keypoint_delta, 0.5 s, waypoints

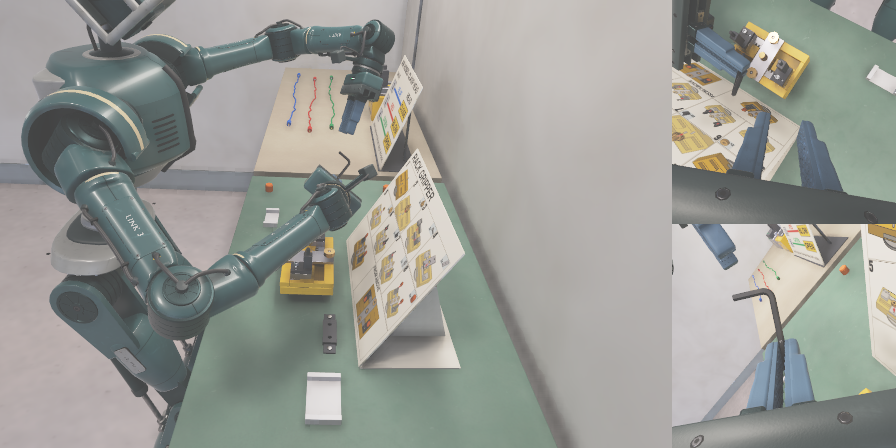R 19 478 942, 5 24 97, 79 59 -18, 4. L 44 399 1058, -28 87 -41, -36 30 88, 26. Base. Camera 705, 2 53 85, 100 -5 0

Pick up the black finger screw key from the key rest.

R503517538502461503500448509 L525508480493496496469485494
